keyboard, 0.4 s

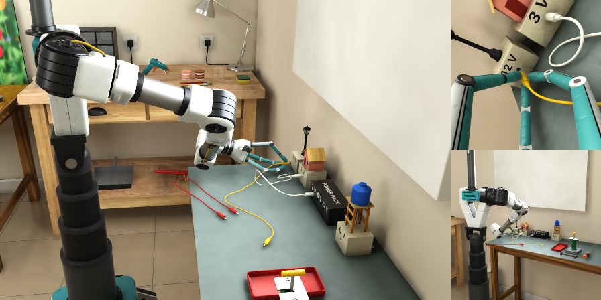R 218 676 1369, 93 35 10, -35 94 -4, 8, tips 0 -14 199, 8 4 199, -8 4 198. Camera 703, 0 41 91, 100 -1 0

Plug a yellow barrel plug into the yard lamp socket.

> x8
